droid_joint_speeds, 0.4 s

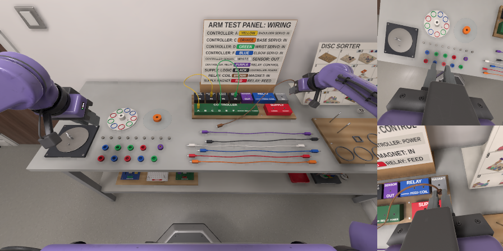R joints 107 52 55 55 -55 -48 6, 716 -506 117, 60 -1 -80, 4 -100 4, 11. L joints 170 76 35 132 -49 -101 80, 421 290 245, 37 0 -93, 0 -100 0, 21. Torso joints 685. Head 0 52. Camera 125 0 595, 62 0 -78, 0 -100 0

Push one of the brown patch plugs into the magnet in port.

[-0.27, -0.22, 0.11, -0.39, 0.20, 0.08, -0.21, 1.00, 0.01, 0.00, 0.00, 0.00, 0.00, -0.01, 0.00, 0.78, 0.000, 0.00, 0.00]
